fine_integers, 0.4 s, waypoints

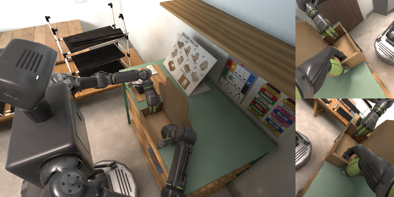R 458 -56 827, 0 -1 -100, -1 100 -1, 27, tips 16 28 123, 23 70 125, 6 70 124, -10 41 59, -21 40 54. L 460 165 831, 1 0 -100, -1 100 0, 10, tips 15 -33 125, 23 -58 125, 6 -58 125, -10 -40 64, -22 -39 59. Base. Camera 206 -403 1611, 26 62 -74, 92 -39 -1
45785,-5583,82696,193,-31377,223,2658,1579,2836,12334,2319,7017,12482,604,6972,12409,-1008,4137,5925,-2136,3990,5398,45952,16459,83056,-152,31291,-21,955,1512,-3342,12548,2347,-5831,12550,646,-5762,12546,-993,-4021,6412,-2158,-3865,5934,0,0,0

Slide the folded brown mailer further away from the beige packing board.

45713,-6153,82746,186,-31355,203,1239,1576,3611,12174,2319,6476,12475,604,6446,12396,-1009,4201,5673,-2152,4122,5108,45848,16723,82646,-144,31456,93,418,1508,-3736,12356,2366,-5470,12482,650,-5361,12516,-1005,-4044,6636,-2132,-3861,5919,0,-4,-2
